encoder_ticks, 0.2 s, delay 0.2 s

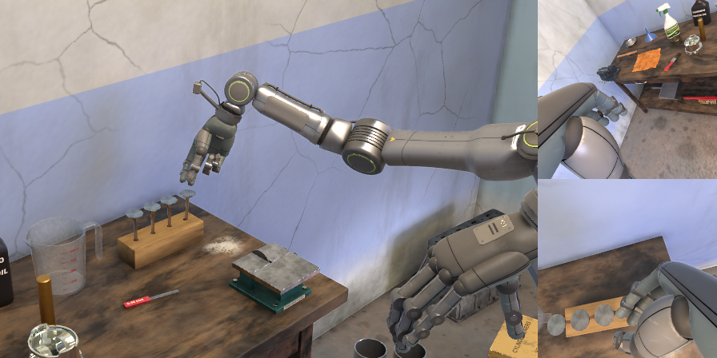R joints 53 48 51 46 -88 79, 825 -562 183, 34 66 -67, 26 -75 -61, 16, tips 18 39 148, 29 73 150, 7 73 149, -12 47 79, -25 47 70. L joints 23 135 124 119 -55 37, 442 405 490, 0 0 -100, -100 0 0, 114, tips 18 13 147, 25 -124 148, 5 -124 149, -15 -125 145, -33 -123 122. Torso joints 765. Camera 696 1147 1057, -3 -89 -46, -100 2 4
2656,2591,2629,2573,1042,2952,16,18,39,148,29,73,150,7,73,149,-12,47,79,-25,47,70,2310,3588,3459,3400,1424,2472,114,18,13,147,25,-124,148,5,-124,149,-15,-125,145,-33,-123,122,765

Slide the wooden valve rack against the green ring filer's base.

2753,2458,2580,2203,1071,2620,17,18,38,148,29,73,150,7,73,149,-12,47,78,-25,46,71,2312,3585,3460,3399,1421,2474,114,18,13,147,25,-124,148,5,-124,149,-15,-125,145,-33,-123,122,765
